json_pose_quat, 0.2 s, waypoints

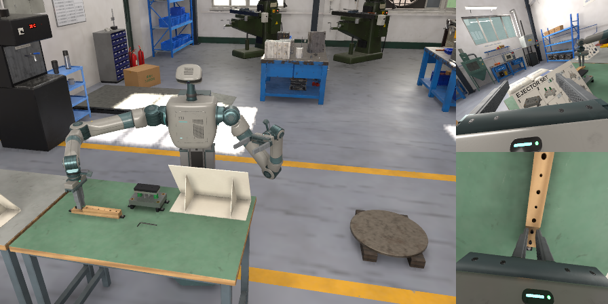R 552 -560 896, 0 0 -100, 98 -18 0, 20. L 442 317 1184, 71 -70 -7, -71 -70 -13, 128. Base. Camera 2160 282 2002, -90 -3 -44, -3 100 -1
{"right": {"position": [0.552, -0.560, 0.896], "rotation": [0.001, -0.768, -0.641, -0.002], "gripper": 0.020}, "left": {"position": [0.442, 0.317, 1.184], "rotation": [0.219, 0.657, -0.322, 0.645], "gripper": 0.128}, "base": [0.000, 0.000, 0.000]}

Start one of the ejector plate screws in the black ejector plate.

{"right": {"position": [0.553, -0.560, 0.889], "rotation": [-0.003, -0.768, -0.641, -0.001]}, "left": {"rotation": [0.219, 0.657, -0.321, 0.646]}}
